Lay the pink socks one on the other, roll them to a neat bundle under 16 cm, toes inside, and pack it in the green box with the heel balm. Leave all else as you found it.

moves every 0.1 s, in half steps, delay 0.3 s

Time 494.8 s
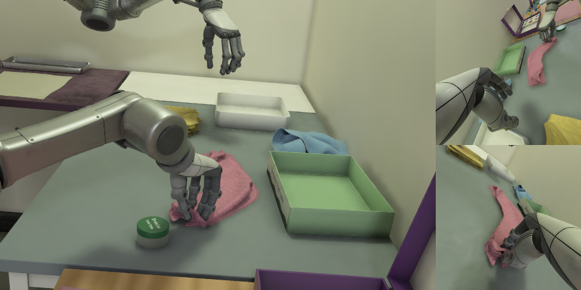C523 R498618448506600507559491581003t516535635i525554636m506556636r489552632e407575378 L504575565500600500434500575048t513482634i525418636m507417635r489417631e414552620

R527458538469500523500t504536485i493486493m500489495
R530462545467500524500t504534485i495482491m500490495
R533470549467500524500t504534485
R533478551467500522500t504534485
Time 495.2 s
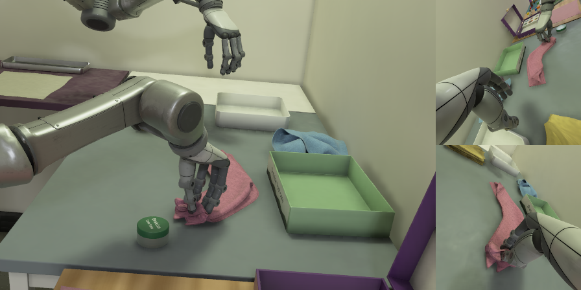C523 R500614451496600494559507581000t516537635i524553635m506555635r489551632e416573381 L504575565500600500434500575048t513482634i525418636m507417635r489417631e414552620

R535490552467500522500t504534485
R535502550467500522500t504534485
R534522547470500521500t504534485
R529536542477500516500t504534485
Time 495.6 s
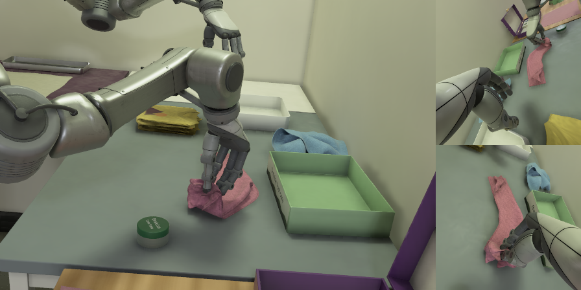C523 R506609460479594472555535576000t516538635i526553635m507555635r489551632e438566394 L504575565500600500434500575048t513482634i525418636m507417635r489417631e414552620

R515528525486500508500t504534485
Rt504534485
Rt504534485
Rt504534485
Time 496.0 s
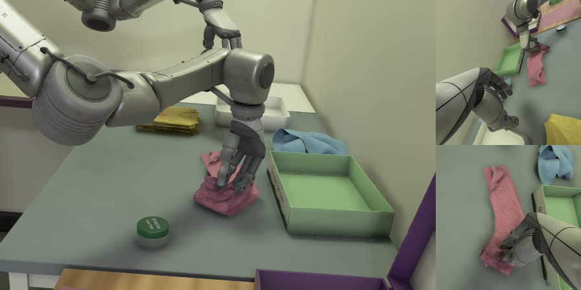C523 R513614469466582454548557567000t516538635i526552635m507555635r489551632e453559414 L505575566500600500434500575048t513482634i525418636m507417635r489417631e414552620

R498500498500500500500t504534485
Rt504534485
R500498502t503530488i496487494m499494497r500504500
R500496502t500509496i500507501m500509500r499515502
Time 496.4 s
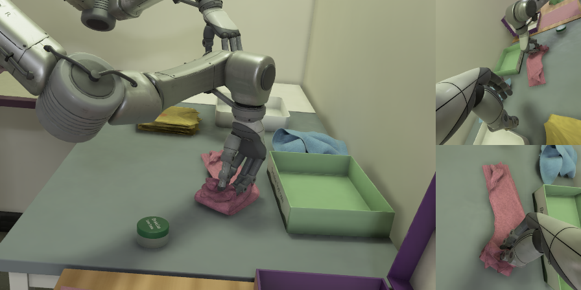C523 R513614469467582454549557566000t516538635i526552635m507555635r489551632e454558416 L504575565500600500434500575048t513482634i525418636m507417635r489417631e414552620

R502494502t497486499i501525502m500525501r499534502
R501492504t496475499i500535501m500528500r500531499
R503488507502500498500t495472501i500526499r500521498
R503482505507500495500t498486500i498513498m500511499
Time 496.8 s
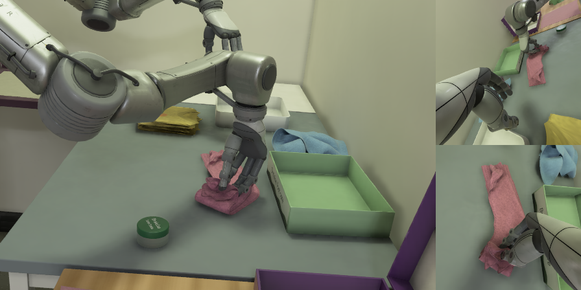C523 R513614469466582453549557566002t517540634i527557636m507560636r489561633e454558417 L504575566500600500434500575048t513482634i525418636m507417635r489417631e414552620

R502474502514500489500i497504499r500502500
R498466498523500484500t500501500i498501500
R495466493529500479500t500501500
R490474486531500477500
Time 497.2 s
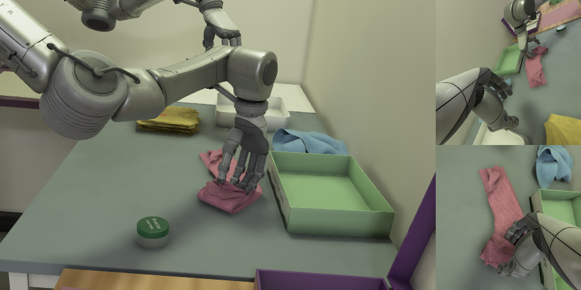C523 R514612471468584456550554568056t513514634i526587635m507586635r488588632e455557417 L504575566500600500434500575048t513482634i525418636m507417635r489417631e414552620

R487484481531500477500
R484490477532500480500
R483494474532500480500
R483496474530500479500
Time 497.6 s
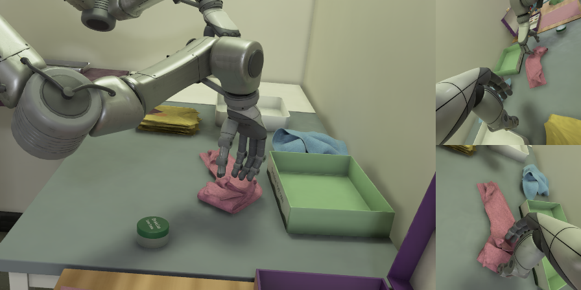C523 R514606470482595474556532576056t513514634i524587636m507587635r488588632e448562407 L504575565500600500434500575048t513482634i525418636m507417635r489417631e414552620

R483498474531500477500
R483500474531500477500
R481504474531500477500
R481506474530500479500
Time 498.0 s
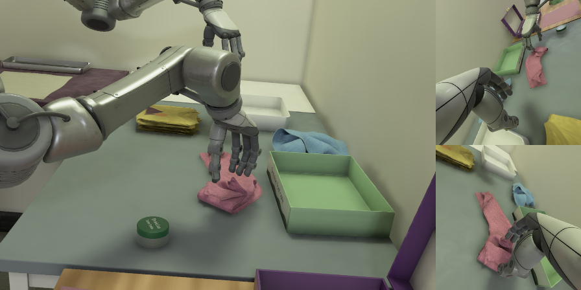C523 R512605467497600495559506581056t513514634i524587636m507588635r488588632e435568395 L504575565500600500434500575048t513482634i525418636m507417635r489417631e414552620

R483508474530500479500
R483510474533500478500
R485508481526500483500
hold
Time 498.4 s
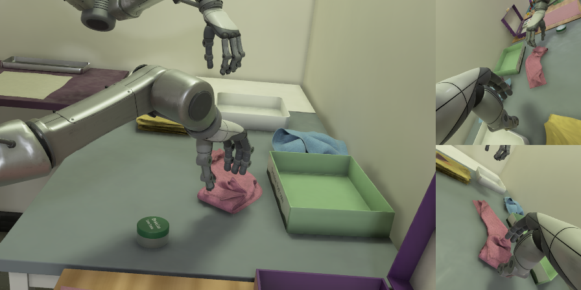C523 R509606463512598517558479579056t513514634i524587636m507588635r488588632e420574386 L504575565500600500434500575048t513482634i525418636m507417635r489417631e414552620

R498500498
R500502500500500500500
R498500500
R498506502t501504500i500497500m500497500r500496500
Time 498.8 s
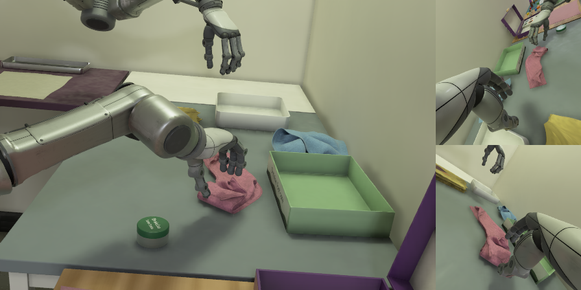C523 R507607460522593530555463575056t513514634i524587636m507588635r488588632e409577382 L504575565500600500434500575048t513482634i525418636m507417635r489417631e414552620

R497518504t501505500i500495500m500495500r500495500
R498532508i500495500r500495500
R500542510500500498500t501504500i500495500m500495500r500494500
R502538511t501504500i500494500m500495500r500494500
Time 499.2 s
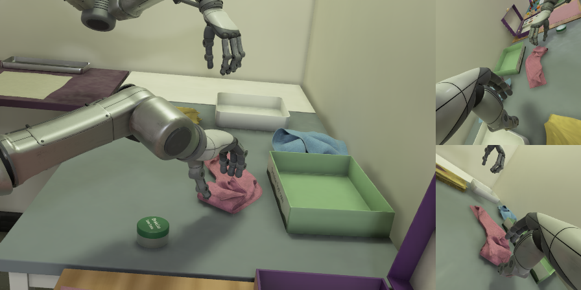C523 R507608460522593530555463575053t513516634i524586636m507586635r488586632e409577382 L504575565500600500434500575048t513482634i525418636m507417635r489417631e414552620

R502526509i500494500m500495500r500494500
R503512507t501503500i500494500m500495500r500494500
R501504504t501503500i500494500m500495500r500494500
R499504504t500503500i500494500m500495500r500494500
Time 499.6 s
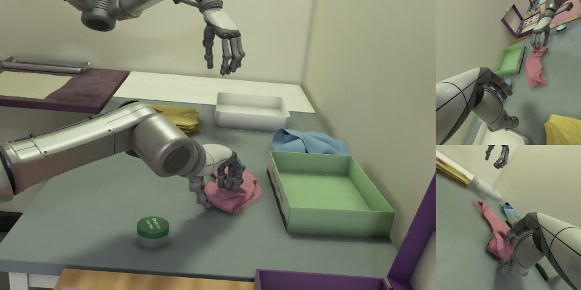C523 R508616463522593530554462575041t514522634i524578636m507579635r488578632e408579385 L504575565500600500434500575048t513482634i525418636m507417635r489417631e414552620

R500504502t500503501i500494500m500495500r500494500
R500504502t500503501i500494500m500495500r500494500
R501504504t500503501i500494500m500495500r500494500
R501504504t501504500i500494500m500495500r500494500e502506513
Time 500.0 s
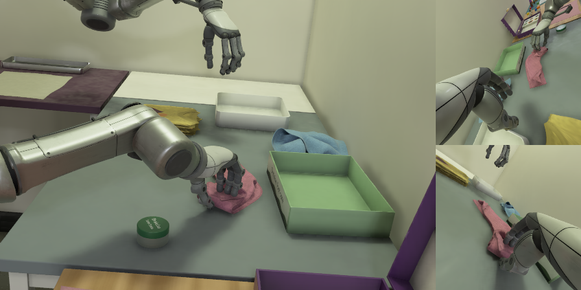C523 R509617463522593530554463575029t515526634i524571636m507573635r489571632e409580386 L504575565500600500434500575048t513482634i525418636m507417635r489417631e414552620

R501504504t501505500i500494500m500495500r500494499
R499504504t501505500i500493499m500495500r500494499
R500504502t501504500i500493499m500495500r500494500
R500502502t501504500i500493499m500495500
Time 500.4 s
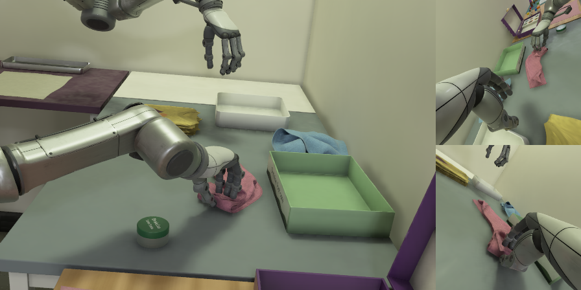C523 R509617464522593530554463575017t515532634i525564636m507567635r489563632e409580387 L504575565500600500434500575048t513482634i525418636m507417635r489417631e414552620

R502502502t501505500i500494500m500494500r500495500
R502502502i500493499m500494500r500494500
R500502502t501506500i499493498m500494499
R500502502t500502499i499494498m499493499
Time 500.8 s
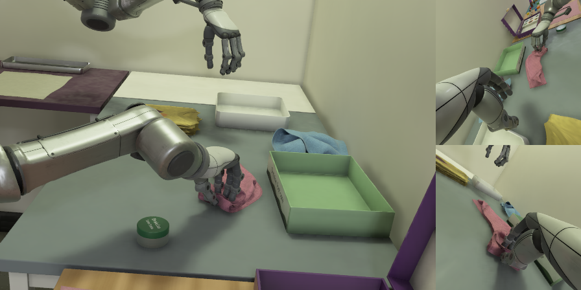C523 R510617465522593530554462575008t516536634i525558636m507562636r489557632e409581388 L504575565500600500434500575048t513482634i525418636m507417635r489417631e414552620

R500502502i499497499m499493499
R501502504500500502500t501506499m499498499
R503498507495498503500t502518495i498492497m500496497
R506488509488492508500t504530490i496486494m500493495
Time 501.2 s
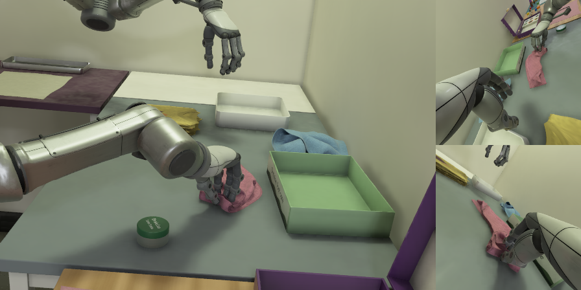C523 R510617466523593530554462575005t516535635i526555636m507557637r488552632e410581389 L504575565500600500434500575048t513482634i525418636m507417635r489417631e414552620

R510474514479486512500t505536484i495481491m499490494
R513462519474482517500t504535485
R512458521470480517500t504535485
R512460523468478516500t504534485
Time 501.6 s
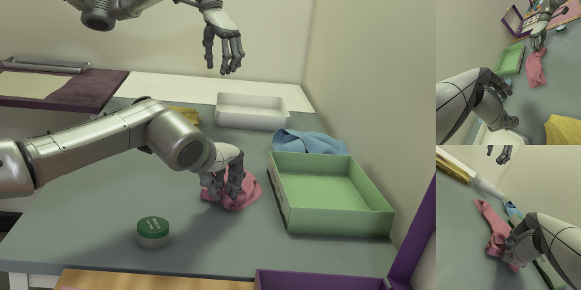C523 R511616467518595526553469579002t516538635i525555636m507557636r488552632e413580389 L504575565500600500434500575048t513482634i525418636m507417635r489417631e414552620

R512468525469480514500t504535485m500490495
R513472527469480514500t504535484
R511476529469480514500t504535484
R512478531467480512500t504535484i496480491
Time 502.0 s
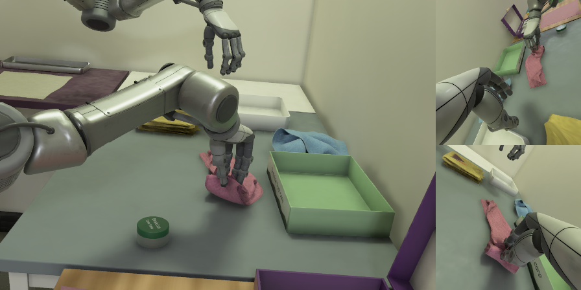C523 R514609471504600507543492590001t516538635i524555636m505556635r488552632e431570391 L504575565500600500434500575048t513482634i525418636m507417635r489417631e414552620

R510486531468480510500t504535484
R508492532468480508500t504535484
R506498532468480508500t504535484
R506504534466480508500t504535484m500489495
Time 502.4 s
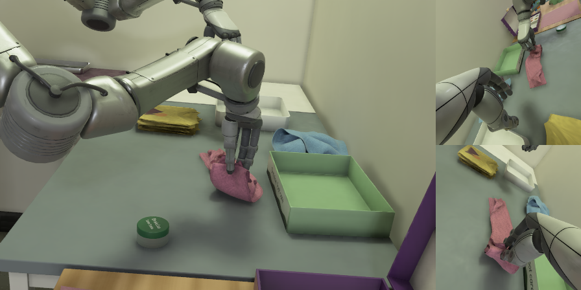C523 R516605476496599484530517594001t516538635i525555636m505556635r488552632e447560400 L504575565500600500434500575048t513482634i525418636m507417635r489417631e414551620

R506510532466480506500t504535484
R504526531467480504500t504535484
R502546533469480502500t505536484
R499546526477486502500t505536484
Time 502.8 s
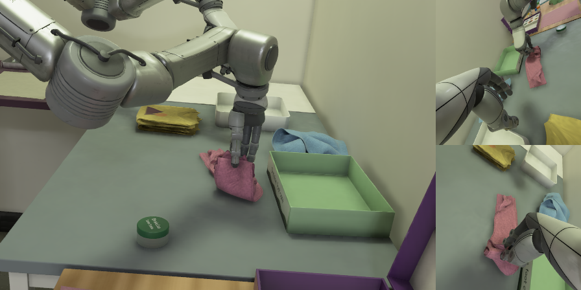C523 R518605482494592461514540591000t516538635i526554636m506556635r488552632e458551414 L504575565500600500434500575048t513482634i525418636m507417635r489417631e414551620

R497526514488492500500t505536484
Rt505536484
Rt505536484
Rt505536484
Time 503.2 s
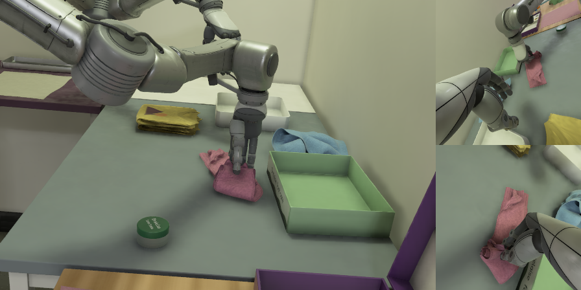C523 R519613487497582443503557582000t516538635i526554636m506556635r489551632e463548431 L504575566500600500434500575048t513482634i525418636m507417635r489417631e414551620

Rt505536484
Rt505536484
Rt505536484
Rt505536484
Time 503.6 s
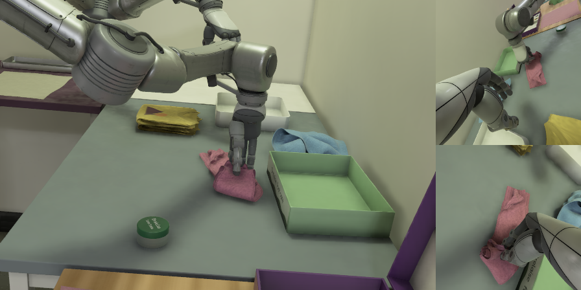C523 R519613487498582443503557582000t516538635i526554636m506556635r489551632e463548432 L504575565500600500434500575048t513482634i525418636m507417635r489417631e414551620

Rt505536484
Rt505536484
Rt505536484
Rt503529488i495487495m500494497r500505500
R498496502t499506496i499509501m501512500r500518502
R497494504t496480500i500530502m501529501r500538502
R499492506t495468500i501534499m501533501r500529500
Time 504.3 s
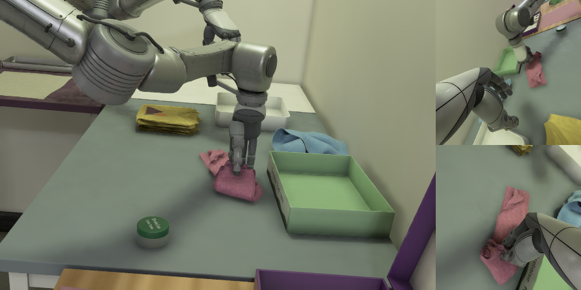C523 R519613487498582443503557582000t516538635i526554636m506556635r489551632e462548432 L504575565500600500434500575048t513482634i525418636m507417635r489417631e414552620

R499488506504500501500t495469500i499528498m500522500r500515498
R499482506508500500500t498486499i499512498m500510499r500508497
R497474504516500499500t500497499r500506499
R496464499527500499500t500501500
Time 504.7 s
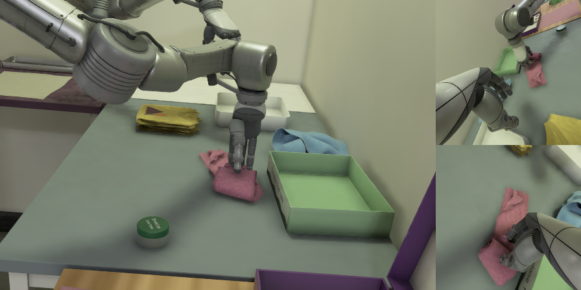C523 R519613488498582443503557582040t514524635i526579638m507581637r488584634e463547433 L504575566500600500434500575048t513482634i525418636m507417635r489417631e414552620

R497464493535504497500
R499472485536512495500
R498482477534516492500
R497486473532516492500
